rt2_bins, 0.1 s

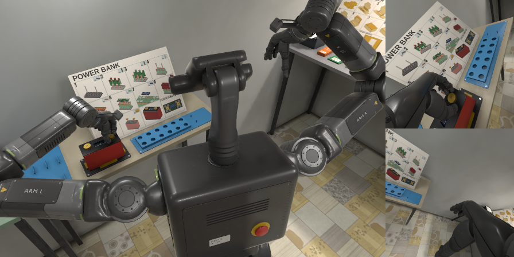R 359 -298 339, 0 0 -100, 100 0 0, 96, tips 15 -12 123, 21 106 124, 4 106 125, -13 107 122, -28 104 102. L 437 284 104, 0 0 -100, -96 29 0, 28, tips 15 -26 124, 24 -68 125, 6 -68 125, -10 -40 65, -21 -39 59. Base. Camera -308 160 761, 71 -18 -67, -26 -96 -2

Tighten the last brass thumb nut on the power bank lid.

0 128 128 128 128 128 128 0 128 128 128 128 128 128 128 128 128 128 128 128 128 128 128 128 127 128 128 128 166 179 128 128 128 128 128 128 128 128 128 128 128 128 128 128 128 128 128 128
